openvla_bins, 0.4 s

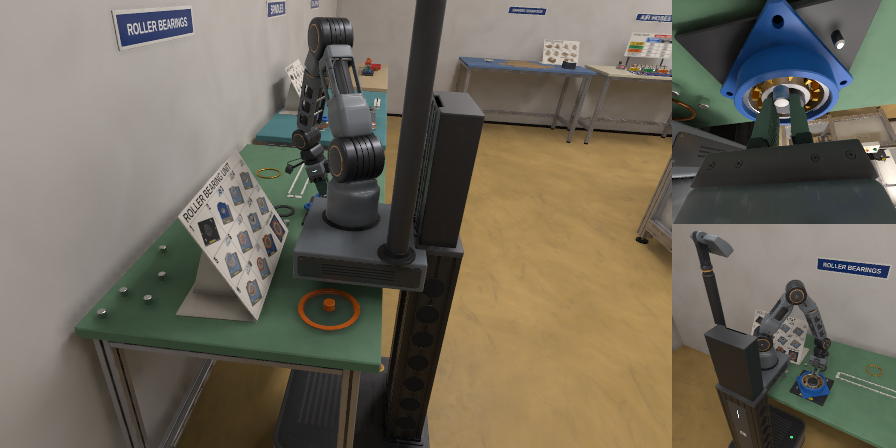R -38 -117 1416, 30 85 43, 11 -48 87, 17. Base. Camera 677, 5 -87 -49

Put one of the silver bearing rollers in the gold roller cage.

129 135 131 128 128 128 22 128 128 128
